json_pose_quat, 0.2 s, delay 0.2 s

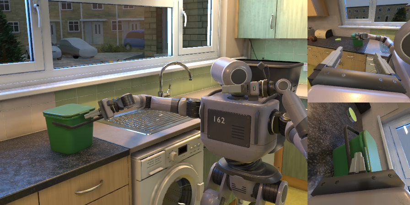R 532 -545 178, 72 -62 -33, 7 -40 91, 0. L 303 83 344, 30 -95 -10, -94 -27 -20, 94. Camera 1487 739 586, -73 -65 -21, -66 75 -1
{"right": {"position": [0.532, -0.545, 0.178], "rotation": [0.493, 0.778, 0.240, 0.308], "gripper": 0.000}, "left": {"position": [0.303, 0.083, 0.344], "rotation": [0.340, 0.550, -0.498, 0.578], "gripper": 0.094}}

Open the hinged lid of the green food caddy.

{"right": {"position": [0.532, -0.545, 0.183], "rotation": [0.496, 0.776, 0.242, 0.307], "gripper": 0.036}, "left": {"position": [0.304, 0.083, 0.344]}}
